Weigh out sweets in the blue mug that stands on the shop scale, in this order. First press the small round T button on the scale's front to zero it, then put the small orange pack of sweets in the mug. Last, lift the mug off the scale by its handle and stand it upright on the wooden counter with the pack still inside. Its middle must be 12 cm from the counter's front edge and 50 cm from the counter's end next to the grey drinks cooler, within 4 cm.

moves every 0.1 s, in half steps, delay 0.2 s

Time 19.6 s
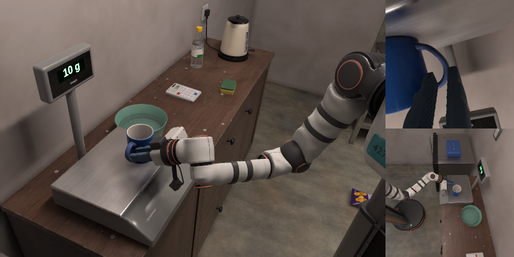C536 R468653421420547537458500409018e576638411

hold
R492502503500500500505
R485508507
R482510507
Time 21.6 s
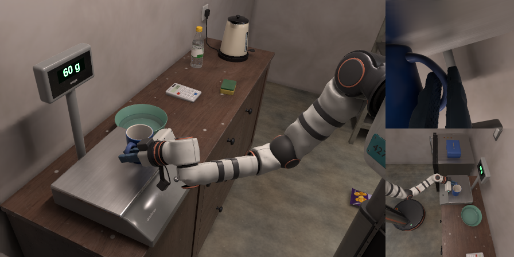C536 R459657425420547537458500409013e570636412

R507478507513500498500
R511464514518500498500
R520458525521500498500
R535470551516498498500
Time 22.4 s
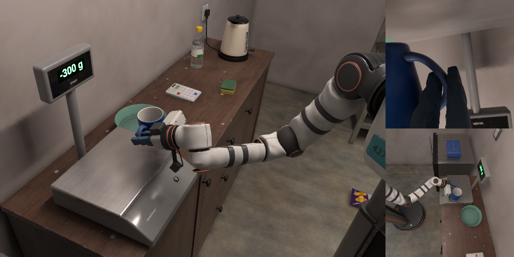C536 R468650439419543540461512409012e576636425

R560518584503496500500
R555538579503496500500
R549556570
R542570560503498497500
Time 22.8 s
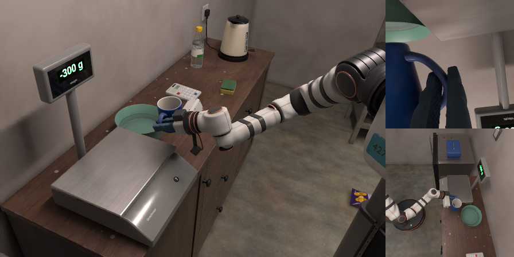C536 R483655460417542537465513407012e591616459

R533574549501498499500
R527570535
R521562524
R514548514
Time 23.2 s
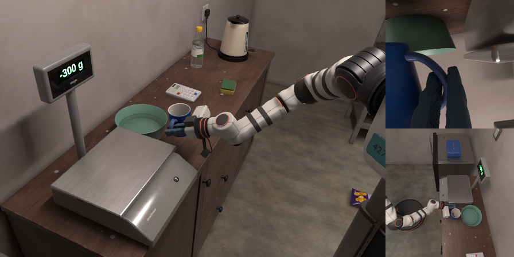C536 R489669471416542535467513406012e594615460

R510534510
R507518504
hold
hold
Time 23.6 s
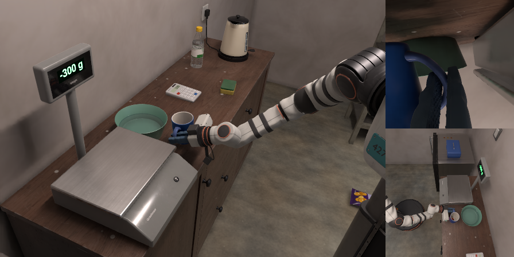C536 R492679474417543535467513407012e594620456

R500496497504500499500
hold
hold
hold
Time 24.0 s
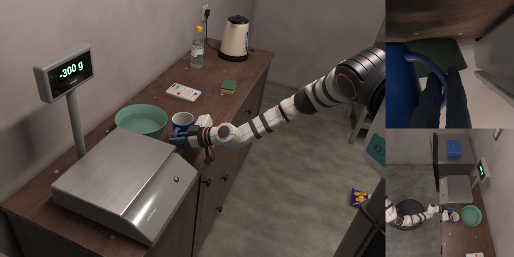C536 R492679474417543536467514407012e594621455

hold
hold
R500496497
hold
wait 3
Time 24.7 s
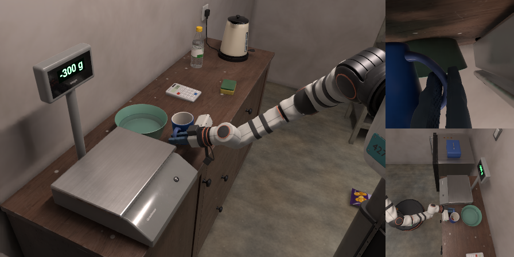C536 R492679474417543536467514407012e594621455

R499502499500500503500
R496508499499500507500
R497512500497500509500
R497514500497500506500
R499512499497500506500
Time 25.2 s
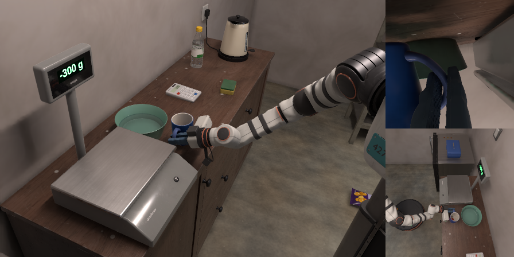C536 R491680474416541536466512407012e593622454

R499508499497500506500
R500506500499498504500
R500504500
hold
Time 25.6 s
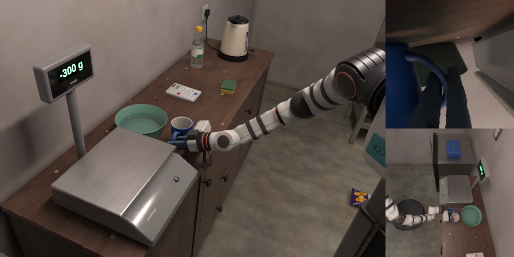C536 R490683474414537534466507406012e591623453

hold
hold
R500498497503500500500
hold
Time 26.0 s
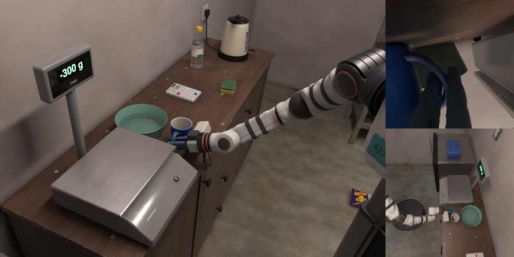C536 R490684474413536533467507406012e590623452

R501498499500500500500
hold
R500498497503500500500
hold
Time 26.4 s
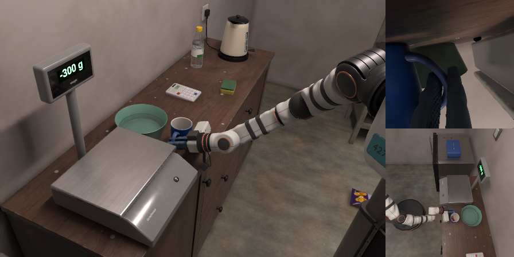C536 R490684474413536534467507406012e590623452

hold
hold
R500498497500500500510
R500498497500500500508
